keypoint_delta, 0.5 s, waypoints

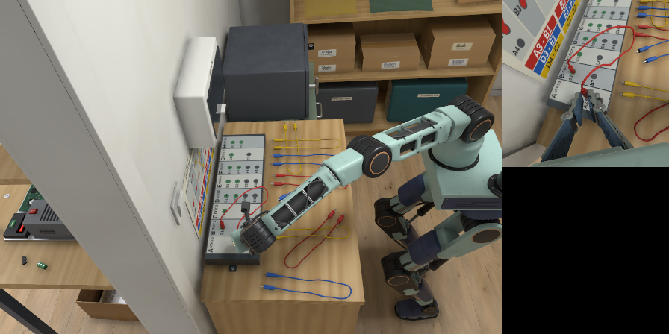R -141 1130 695, -26 82 51, 90 1 44, 12. Base. Camera 2005, -7 75 65, 100 10 0

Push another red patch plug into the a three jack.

R500515500510501505488501494 B500500500
